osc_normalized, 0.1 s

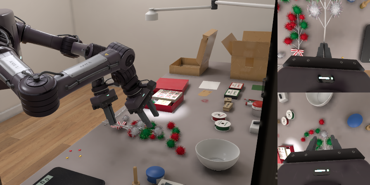R 563 -327 161, 45 -3 -89, -69 -65 -32, 47. L 446 -183 108, 21 -29 -94, -73 -68 4, 3. Camera 240 -1247 638, 27 89 -36, 95 -31 -5

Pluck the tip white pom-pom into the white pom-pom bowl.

[0.021, 0.008, -0.051, 0.000, 0.000, 0.000, 0.14, 0.000, 0.000, 0.000, 0.000, 0.000, 0.000, 1.00]
